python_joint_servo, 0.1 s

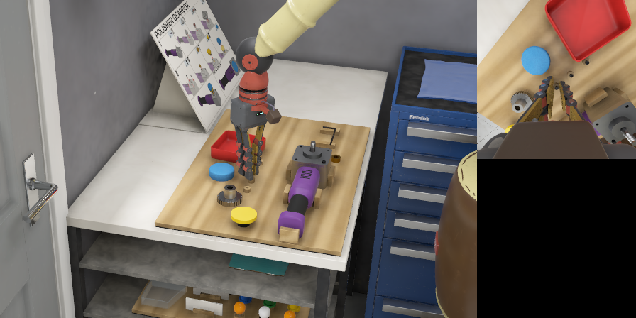R joints 4 25 30 84 0 41 38, 642 -45 46, 0 0 -100, -68 -74 0, 13. Torso joints 258. Base. Camera 385 1549 943, 15 -87 -48, -98 -19 2
arm.servo_j([0.074, 0.435, 0.520, 1.459, 0.000, 0.721, 0.668])
arm.gripper.move(0.013)
torso.move(0.258)
base.move(0.000, 0.000, 0.000)

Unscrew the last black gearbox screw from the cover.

arm.servo_j([0.075, 0.393, 0.512, 1.484, -0.001, 0.746, 0.738])
